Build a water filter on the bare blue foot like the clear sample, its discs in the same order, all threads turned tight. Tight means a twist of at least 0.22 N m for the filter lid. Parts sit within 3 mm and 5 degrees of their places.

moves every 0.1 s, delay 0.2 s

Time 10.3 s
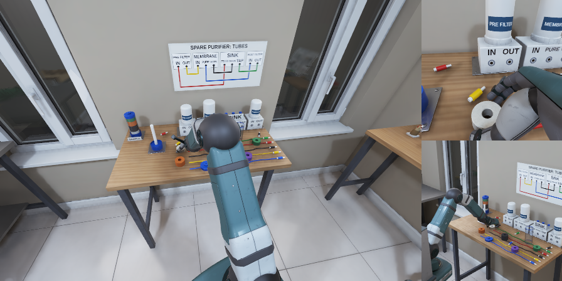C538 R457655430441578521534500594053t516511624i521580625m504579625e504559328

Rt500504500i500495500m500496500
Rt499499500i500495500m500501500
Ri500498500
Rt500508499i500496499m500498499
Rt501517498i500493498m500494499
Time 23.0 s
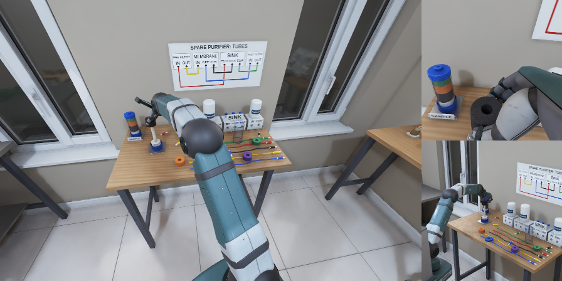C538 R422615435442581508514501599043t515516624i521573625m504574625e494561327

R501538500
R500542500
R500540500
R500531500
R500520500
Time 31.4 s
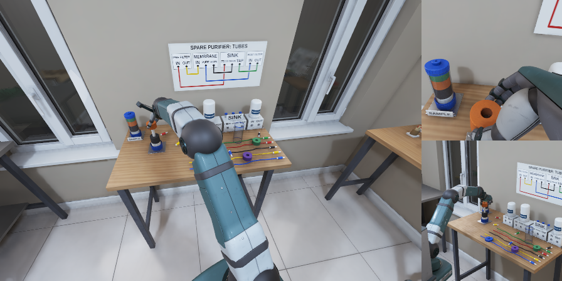C538 R422620436442581508514500599043t515514625i521571625m504572626e494562328

R500519500
R501509500
hold
hold
R500499500
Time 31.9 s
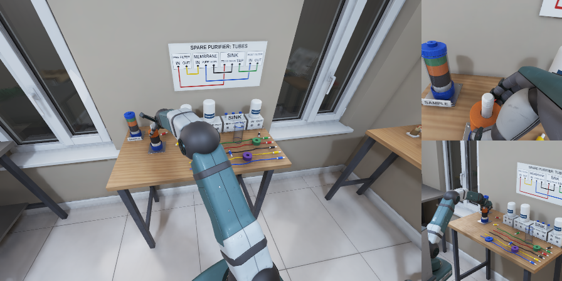C538 R422632436442581508514500599043t515513625i521571625m504571626e493565330

Rt501516498i500490498m501494498
R500501500t500505500i500497500m500498500
R500502500t500499500i500501500m500501500
R500502500t500497500i500503500m500503500
R501501500t500495500i500505500m500505500
R504496499t500485499i500521499m500519499
R509488499500501500500t500484499i500522499m500521499
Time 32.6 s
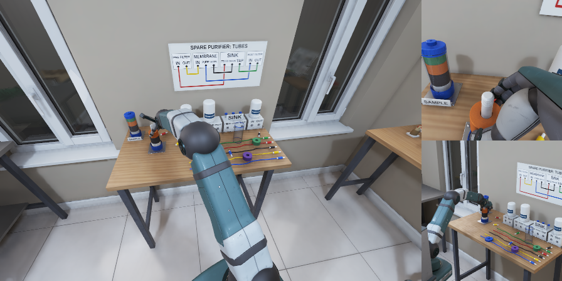C538 R422632436442581508514500599047t515511625i521573626m504573626e493565330

R519477497500502500500t500491499i500517499
R530471495500504500500t500498500
R542477493500505500500m500502500
R550488492500507500500
R553499492500508500500
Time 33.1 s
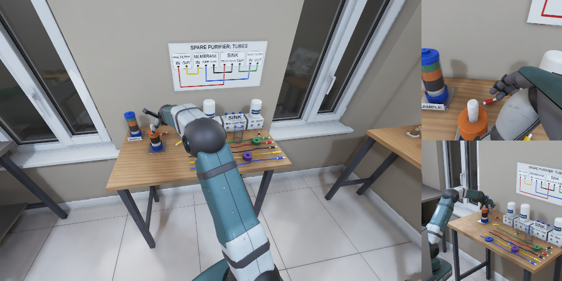C538 R432623435443581511518500598083t515497624i521595625m504595625e500557324

R554505491500508500500
R555508491500508500500
R555509491500509500500
R556509492500509500500
R556509492500509500500
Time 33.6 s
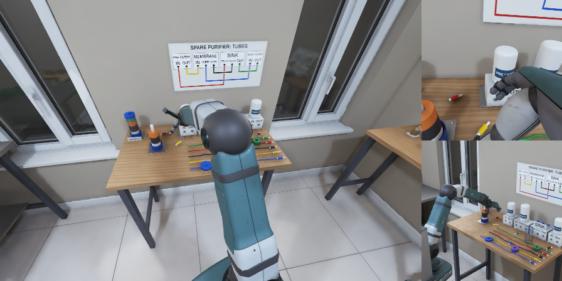C538 R459623430444580519532500595083t515498624i521596625m504595625e511548315

R556508491500510500500
R556508492500510501500
R556509493500510500500
R556509495500510500500
R556508497500511500500
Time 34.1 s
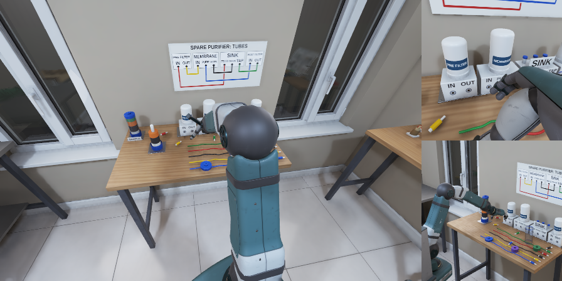C538 R488628426447579529548500588083t515498624i521596625m504595625e519544309

R556509499500511501500
R556509501500511500500
R556509503500511500500
R557509504501511500500
R557509505501511500500
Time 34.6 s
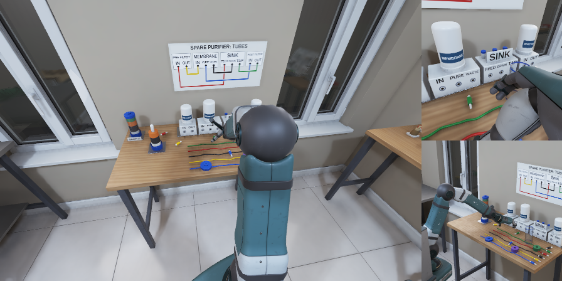C538 R516632426452579539564500577083t515498624i521596625m504595625e525544308

R557509506500511500500
R556509506500511500500
R557509506501511500500
R556509506501510500500
R555508506501510500500
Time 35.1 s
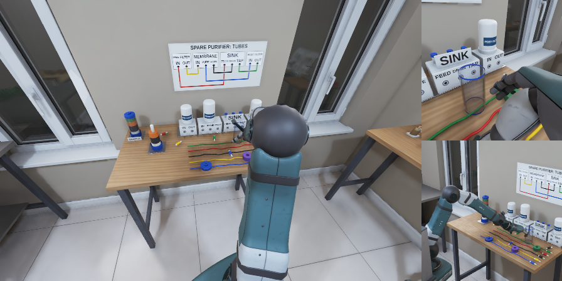C538 R544637429460578548577501564083t515498624i521596625m504595625e532547314

R551508505501509500500
R541506503501507500500
R529504502500505500500
R516502501
hold
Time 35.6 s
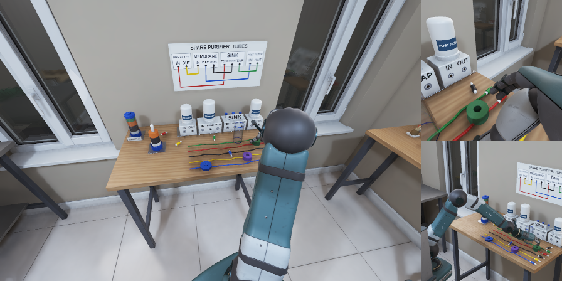C538 R568641432467577555586500551083t515498624i521596625m504595625e540551319

R501500499
hold
R500501500t500505500i500493500m500495500
R500506506
R500512513500499500500t500505500i500493500m500495500
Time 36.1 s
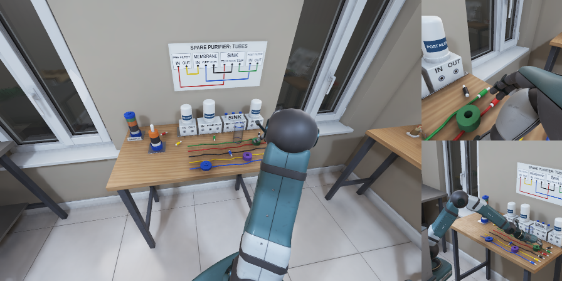C538 R571641432468577555587500550083t515498624i521596625m504595625e540551319

R500518520t500505500i500493500m500495500
R499521522500499500500t500505500i500494500m500495500
R497520519501498500500t500505500i500494500m500495500
R496518515t500505500i500494500m500495500
R495514511t500505500i500494500m500495500
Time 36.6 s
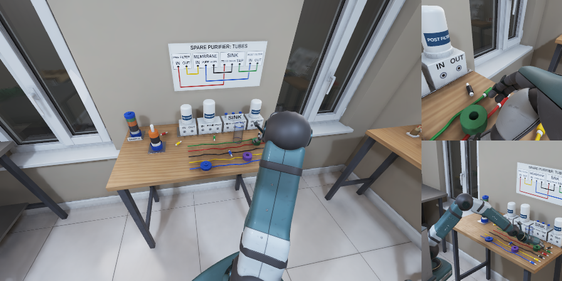C538 R571649440467577554586501552064t515506624i521584625m504587625e542559329

R496511508500499500500t500505500i500495500m500495500
R497506504t500505500i500495500m500495500
Rt500504500i500495500m500495500
Rt500504500m500495500
R500500500t500504500i500499500m500495500
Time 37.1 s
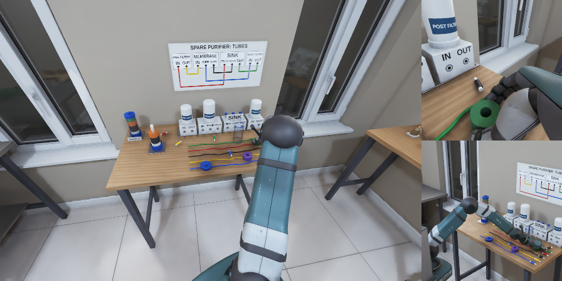C538 R569655445466577554585500553050t515513624i521576625m504579625e543562333

Rt500499500i500501500m500495500
Rm500495500
Rt500504500i500498500m500499500
Rt501514498i500493499m500499499
Rt501521497i500489498m500497499
